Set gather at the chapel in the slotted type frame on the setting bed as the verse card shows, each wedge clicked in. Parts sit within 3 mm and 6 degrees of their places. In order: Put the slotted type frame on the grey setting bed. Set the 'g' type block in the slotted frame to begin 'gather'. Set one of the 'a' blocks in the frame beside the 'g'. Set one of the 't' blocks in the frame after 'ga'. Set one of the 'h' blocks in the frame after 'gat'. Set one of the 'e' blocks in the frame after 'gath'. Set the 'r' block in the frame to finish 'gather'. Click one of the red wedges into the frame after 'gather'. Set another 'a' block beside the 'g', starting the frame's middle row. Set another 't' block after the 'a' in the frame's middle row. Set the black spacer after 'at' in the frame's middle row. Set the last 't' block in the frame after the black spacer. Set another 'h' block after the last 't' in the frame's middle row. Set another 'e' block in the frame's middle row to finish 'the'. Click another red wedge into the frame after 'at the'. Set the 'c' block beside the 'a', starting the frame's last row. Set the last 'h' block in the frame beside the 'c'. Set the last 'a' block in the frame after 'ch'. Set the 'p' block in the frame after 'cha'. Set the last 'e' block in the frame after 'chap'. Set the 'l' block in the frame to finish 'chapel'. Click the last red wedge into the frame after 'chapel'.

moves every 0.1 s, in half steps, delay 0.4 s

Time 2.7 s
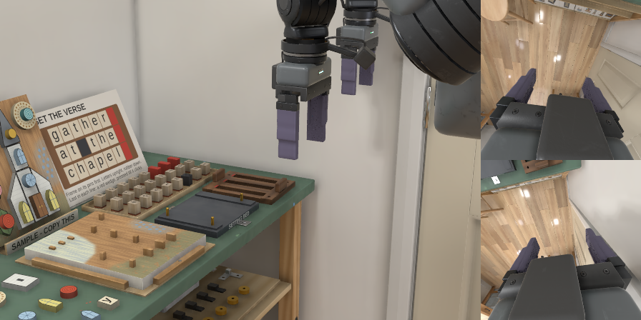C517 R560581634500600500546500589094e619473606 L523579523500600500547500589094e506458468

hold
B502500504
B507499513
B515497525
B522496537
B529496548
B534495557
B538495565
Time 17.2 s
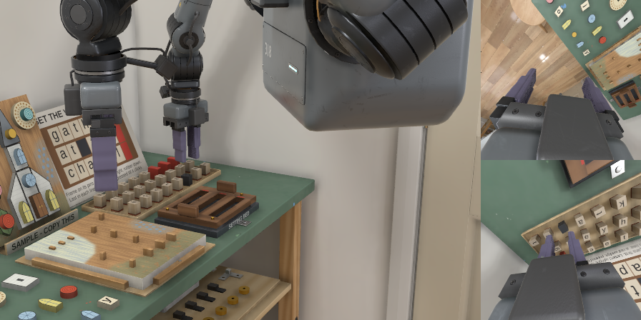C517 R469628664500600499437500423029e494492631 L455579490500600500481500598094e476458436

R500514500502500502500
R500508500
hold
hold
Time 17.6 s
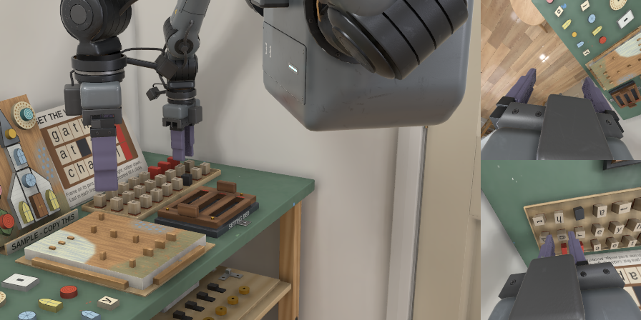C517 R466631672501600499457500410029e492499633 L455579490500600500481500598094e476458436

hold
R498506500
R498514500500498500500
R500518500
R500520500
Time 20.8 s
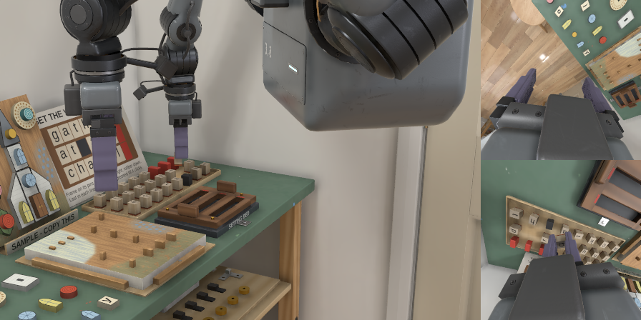C517 R467623649500600500514500401019e487483626 L455579490500600500481500598094e476458436

R506502413500440500500e476500487
R505512437500456500500
R504520461498472500500
R502526482
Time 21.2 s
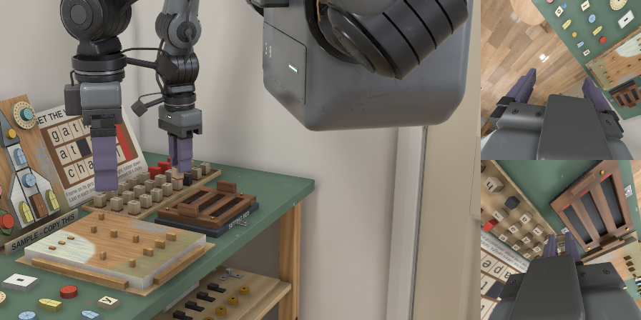C517 R468623625500600500566500425019e481479621 L455579490500600500481500598094e476458436

R500528496
R500520500500500500500
R500510500
hold
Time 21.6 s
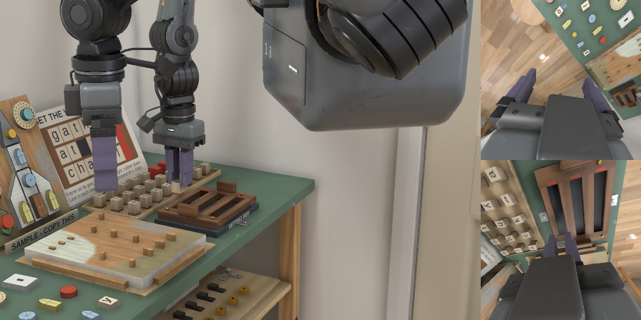C517 R469625611500600500588500452019e477481620 L455579490500600500481500598094e476458436

hold
hold
hold
hold
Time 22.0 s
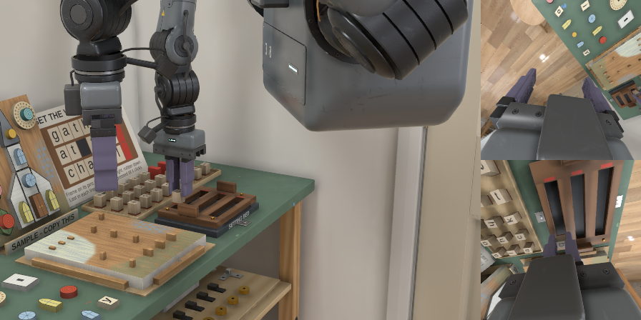C517 R469630610500600500588500453019e477486623 L455579490500600500481500598094e476458436

R500502500
R500504502
R500506500
R500508498
R498510496
R498510496
R498510496
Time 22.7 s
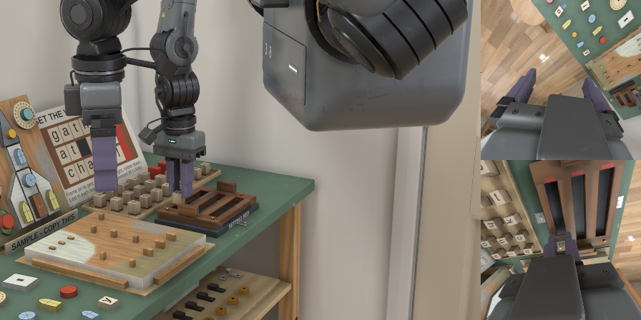C517 R470631610500600500588500453019e478486623 L455579490500600500481500598094e476458436

R498510496
R500510498
R500508498
R500506498
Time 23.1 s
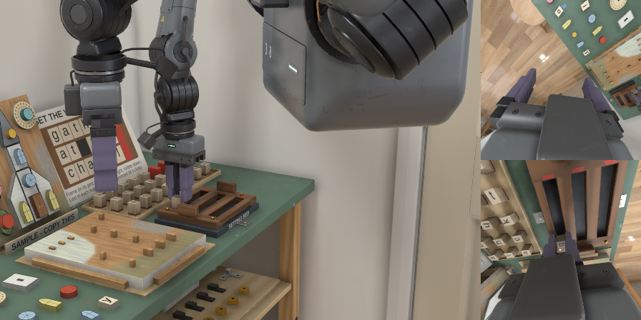C517 R469633609500600500588500453019e478489624 L455579490500600500481500598094e476458436

hold
R500502500500498500511
hold
hold
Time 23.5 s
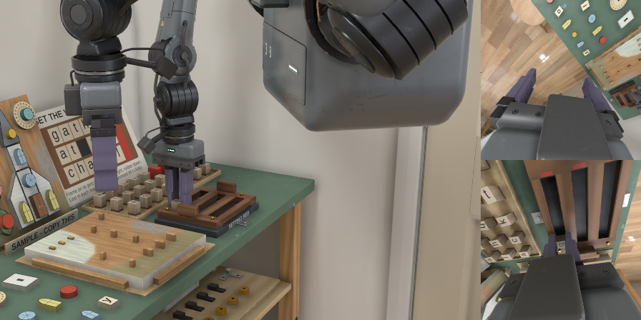C517 R469635609500600500588500453019e478491625 L455579490500600500481500598094e476458436

hold
hold
hold
hold
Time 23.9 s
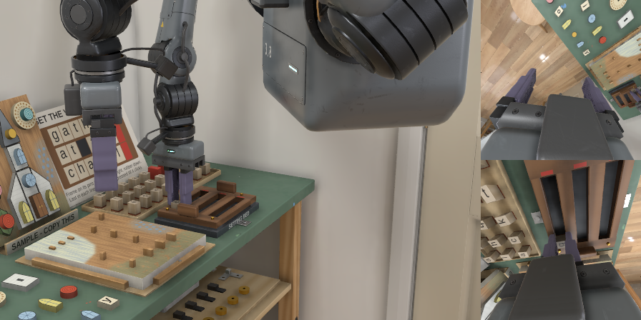C517 R469635609500600500589500454019e478492625 L455579490500600500481500598094e476458436

hold
R500486500
R498470500
R486466504500502500500
R475470507500504500500
R453482514500506500500
